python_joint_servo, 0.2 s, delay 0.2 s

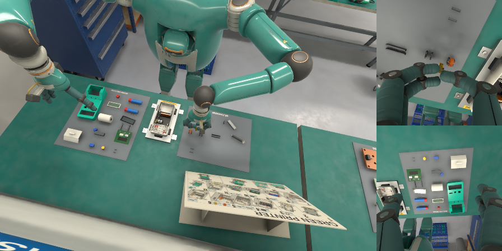R joints 119 68 -89 83 -71 91 -50, 553 -257 235, 0 0 -100, -1 -100 0, 126, tips 0 -75 146, 12 74 147, -12 74 147. L joints 99 63 -87 111 -89 75 -6, 444 170 50, -3 1 -100, 25 -97 -2, 0, tips 0 10 129, 12 -8 131, -12 -5 130. Torso joints 441. Base. Camera 815 155 761, -46 -3 -89, -21 98 8
right.servo_j([2.076, 1.190, -1.552, 1.444, -1.240, 1.582, -0.879])
right.gripper.move(0.126)
right.move_thumb(0.000, -0.075, 0.146)
right.move_index(0.012, 0.074, 0.147)
right.move_middle(-0.012, 0.074, 0.147)
left.servo_j([1.730, 1.102, -1.517, 1.942, -1.557, 1.311, -0.109])
left.gripper.move(0.000)
left.move_thumb(0.000, 0.010, 0.129)
left.move_index(0.012, -0.008, 0.131)
left.move_middle(-0.012, -0.005, 0.130)
torso.move(0.441)
base.move(0.000, 0.000, 0.000)

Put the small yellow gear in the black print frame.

right.servo_j([2.075, 1.190, -1.552, 1.444, -1.240, 1.581, -0.879])
left.servo_j([1.794, 0.801, -1.472, 1.764, -1.438, 1.417, -0.010])
left.move_thumb(0.000, 0.009, 0.129)
left.move_index(0.012, -0.005, 0.129)
